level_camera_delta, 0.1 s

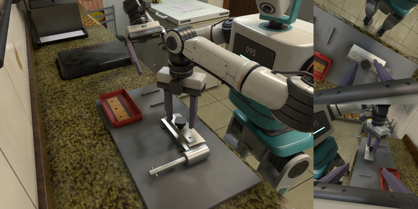R -16 381 783, 33 67 -67, -90 1 -44, 128. L 52 468 573, 0 100 0, 89 0 -45, 62. Base. Camera 543, -3 58 82, 100 5 0

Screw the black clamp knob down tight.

R500500500 L501473500501500501540 B500500500
